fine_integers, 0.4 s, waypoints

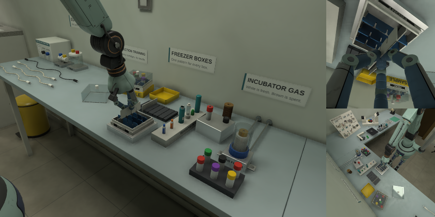R 458 6 102, 31 1 -95, -4 100 0, 0, tips 0 -7 146, 5 4 145, -4 4 145. Base. Camera -2 -529 469, 68 56 -47, 65 -76 4
45785,601,10155,-598,28294,103,0,0,-692,14564,538,404,14494,-432,410,14549,0,0,0

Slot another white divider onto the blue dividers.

46150,212,9212,-606,28567,642,4534,0,2374,12189,-2888,-1661,10827,3014,-1777,10687,-5,66,0
